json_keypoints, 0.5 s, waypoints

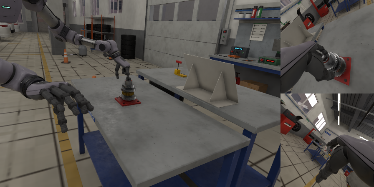R 536 -241 259, 66 -27 -70, 68 -19 71, 96, tips 15 -12 123, 26 105 124, 5 106 125, -16 106 122, -40 102 103. L 436 510 166, 0 0 -100, -99 14 0, 34, tips 15 -13 124, 24 -80 125, 5 -43 69, -11 -40 62, -27 -38 56. Base. Camera 767 -606 484, -17 92 -34, 98 20 7
{"right": {"points": [457.7, -208.2, 343.6, 496.9, -229.9, 218.0, 575.8, -252.3, 300.1], "thumb": [15.0, -12.0, 123.1], "index": [25.9, 105.4, 124.4], "middle": [5.0, 106.2, 125.3], "ring": [-16.1, 106.2, 121.7], "little": [-39.7, 102.0, 103.2]}, "left": {"points": [436.2, 510.9, 285.8, 409.6, 514.2, 165.8, 463.0, 506.5, 165.9], "thumb": [15.3, -12.9, 124.3], "index": [23.6, -80.5, 124.7], "middle": [5.0, -43.2, 69.5], "ring": [-11.4, -40.5, 62.4], "little": [-27.1, -37.7, 55.7]}, "base": [0.0, 0.0, 0.000]}

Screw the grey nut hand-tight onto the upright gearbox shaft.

{"right": {"points": [457.9, -206.0, 343.3, 497.2, -227.6, 217.8, 575.9, -250.1, 299.9]}, "left": {"points": [445.9, 536.7, 287.0, 419.8, 535.2, 167.2, 469.8, 539.6, 166.8], "thumb": [15.4, -13.6, 124.3], "index": [22.8, -74.8, 124.5], "middle": [5.0, -43.2, 74.2], "ring": [-11.4, -40.3, 66.1], "little": [-26.8, -37.3, 59.0]}, "base": [-0.1, -0.7, -0.002]}
